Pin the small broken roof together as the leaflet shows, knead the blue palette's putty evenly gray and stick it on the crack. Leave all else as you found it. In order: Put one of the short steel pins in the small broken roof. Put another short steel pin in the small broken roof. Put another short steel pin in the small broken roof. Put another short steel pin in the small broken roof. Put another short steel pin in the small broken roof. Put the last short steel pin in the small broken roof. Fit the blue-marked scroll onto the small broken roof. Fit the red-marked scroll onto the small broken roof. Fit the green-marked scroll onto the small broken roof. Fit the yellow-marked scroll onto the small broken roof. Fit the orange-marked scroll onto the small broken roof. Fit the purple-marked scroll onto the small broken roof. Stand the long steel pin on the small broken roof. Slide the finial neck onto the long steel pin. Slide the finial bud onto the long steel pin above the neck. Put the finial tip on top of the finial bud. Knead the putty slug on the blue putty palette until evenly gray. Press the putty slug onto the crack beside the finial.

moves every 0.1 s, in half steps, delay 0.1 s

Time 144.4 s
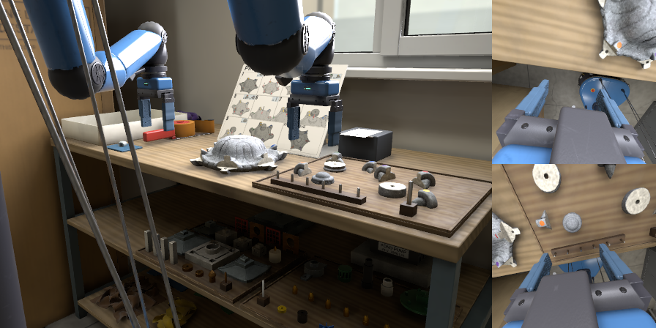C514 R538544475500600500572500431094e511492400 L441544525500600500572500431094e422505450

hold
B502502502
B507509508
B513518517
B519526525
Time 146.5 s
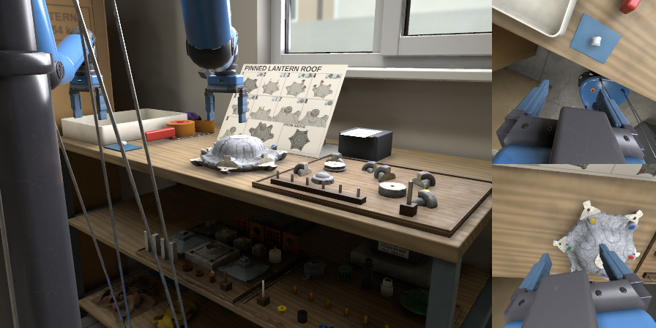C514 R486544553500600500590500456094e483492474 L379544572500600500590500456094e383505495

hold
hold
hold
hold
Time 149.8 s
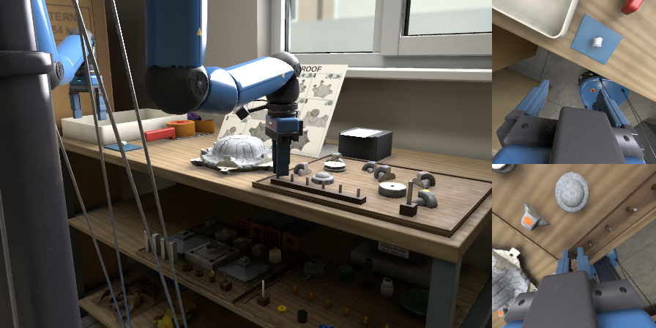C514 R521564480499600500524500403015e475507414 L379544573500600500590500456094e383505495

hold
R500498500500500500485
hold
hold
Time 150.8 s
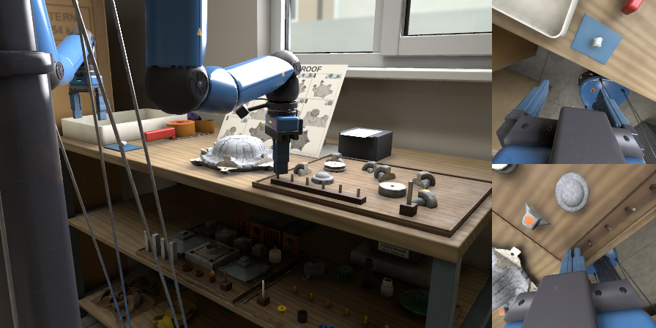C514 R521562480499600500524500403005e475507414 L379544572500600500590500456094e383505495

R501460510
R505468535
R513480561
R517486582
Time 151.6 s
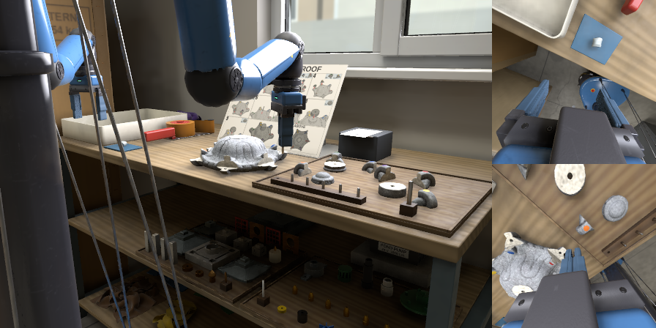C514 R526552506499600500524500403005e487507435 L379544573500600500590500456094e383505495

R519488598
R520488598
R518490596
R516492590
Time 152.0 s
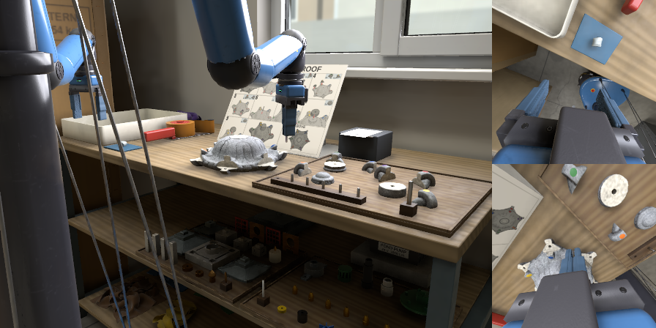C514 R530549528499600500524500403005e496501454 L379544572500600500590500456094e383505495

R513494575
R508506549
R504516522
R503512506
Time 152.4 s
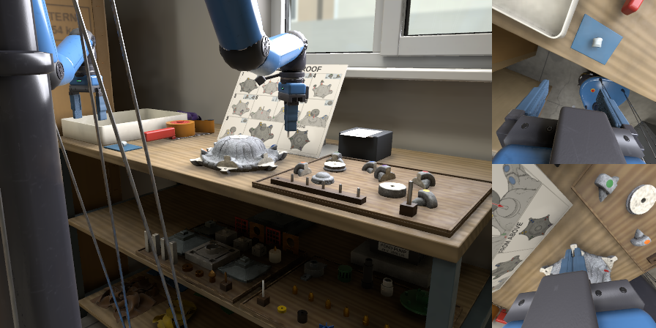C514 R533550542499600500524500403005e501493469 L379544573500600500590500456094e383505495

hold
hold
hold
hold
R486508495
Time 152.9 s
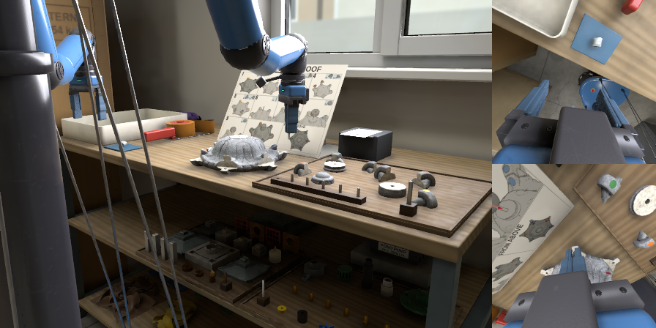C514 R533551543499600500524500403005e501493469 L379544572500600500590500456094e383505495

R473516492
R471522491
R475526492
R486528497
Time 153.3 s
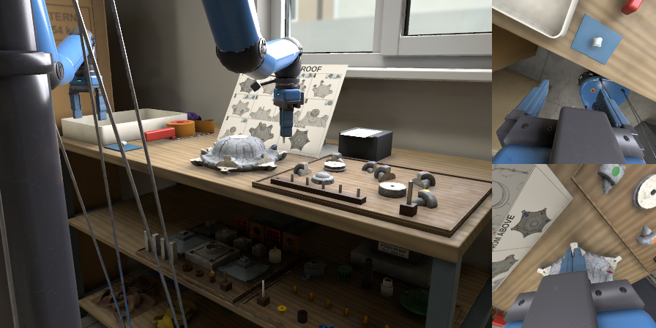C514 R529554541499600500524500403005e499494467 L379544572500600500590500456094e383505495

R496526500
R500520500
R500516500
R500508500500500498500
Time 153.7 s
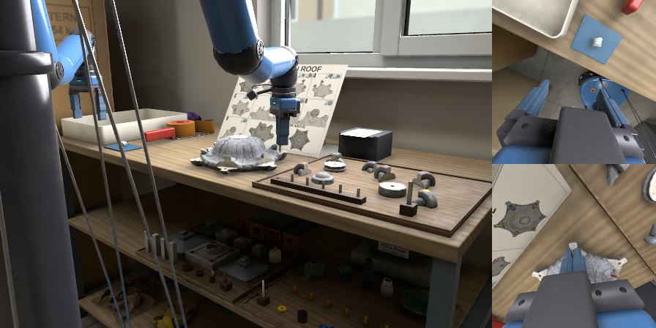C514 R527560541499600500524500403005e498495467 L379544573500600500590500456094e383505495

hold
hold
hold
R500508498
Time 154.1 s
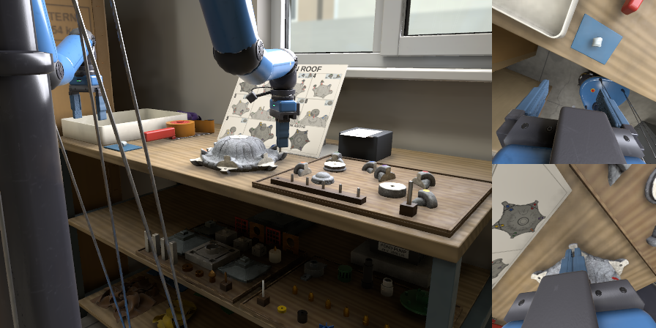C514 R527561541500600500524500403005e498495467 L379544572500600500590500456094e383505495

R500516498500500500515
hold
R500502500
hold
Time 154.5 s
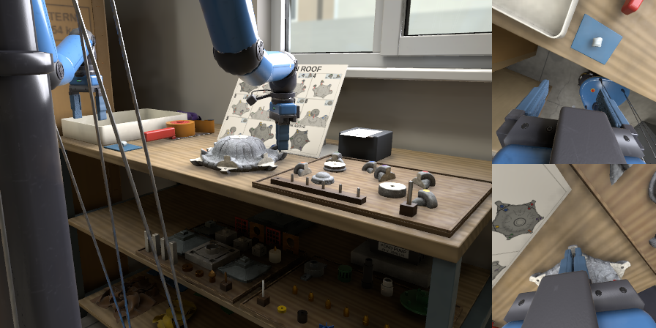C514 R527563541500600500524500403014e498495467 L379544573500600500590500456094e383505495

R500496500
R500482500
R500468500
R500452496
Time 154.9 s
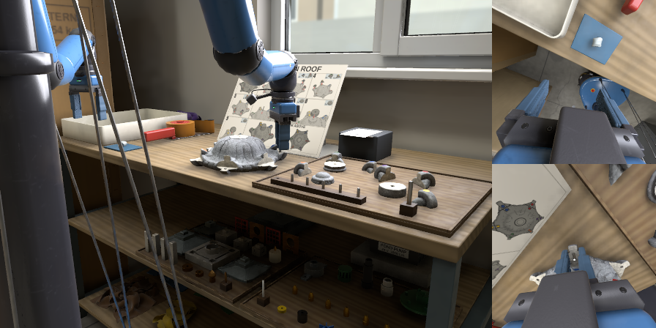C514 R527562541500600500524500403020e498495467 L379544573500600500590500456094e383505495

R499446484
R498464454
R499488422
R501502400
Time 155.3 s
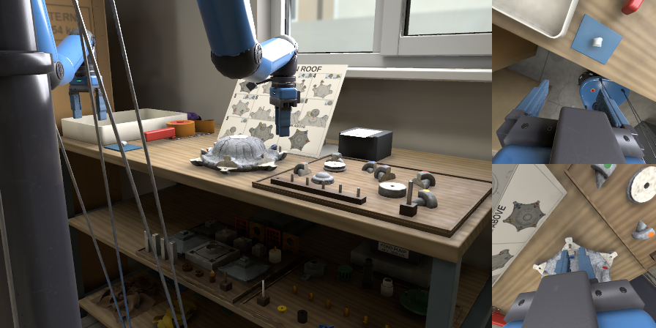C514 R527552536500600500524500403020e496498462 L379544573500600500590500456094e383505495

R499504394500500502503
R497504391
R497506393498500500500
R497506393
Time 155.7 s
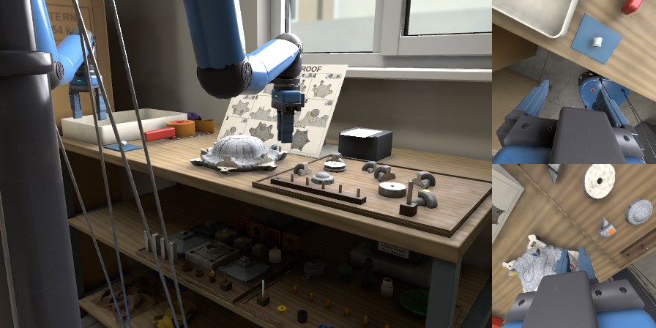C514 R526552513499600501524501403023e491505442 L379544572500600500590500456094e383505495

R499504394
R499504394
R497506395
R498506407
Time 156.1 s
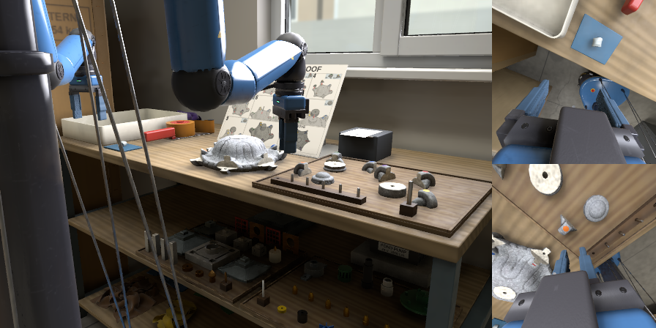C514 R526553487500600500524500403023e479508420 L379544573500600500590500456094e383505495

R498508426
R500518454
R502524480
R501516494
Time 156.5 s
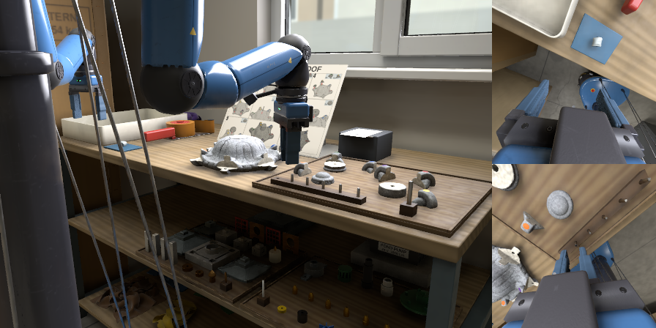C514 R525556473500600500524500403023e473507414 L379544572500600500590500456094e383505495

R500506500
hold
hold
hold
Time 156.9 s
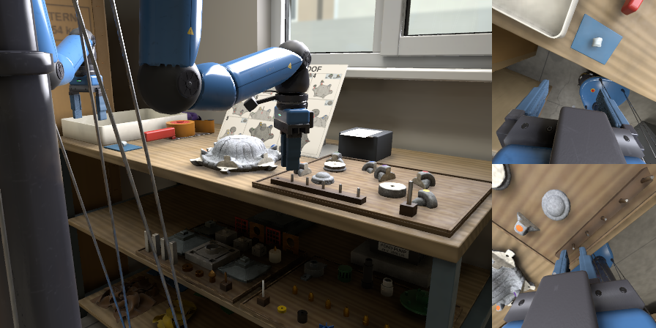C514 R525558472500600500524500403023e472507413 L379544573500600500590500456094e383505495

R500512500500500500497
R500524500
R498526500
R498524500
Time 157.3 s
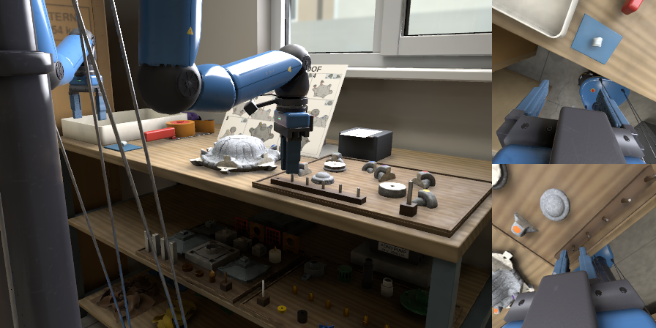C514 R525561472500600500524500403023e472507413 L379544572500600500590500456094e383505495

R500514500500500500494
R500504500
R500500500
R500500500500500500485
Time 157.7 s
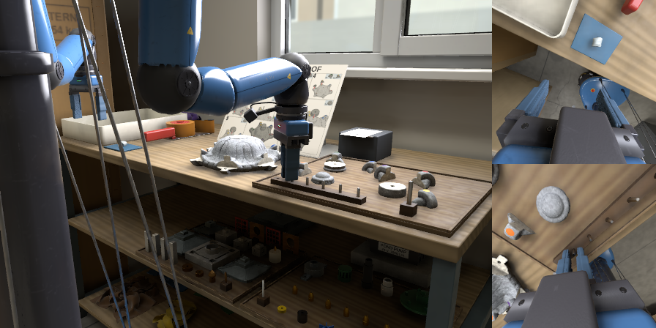C514 R525564472500600500524500403015e472507413 L379544572500600500590500456094e383505495

hold
hold
hold
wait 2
R500484500
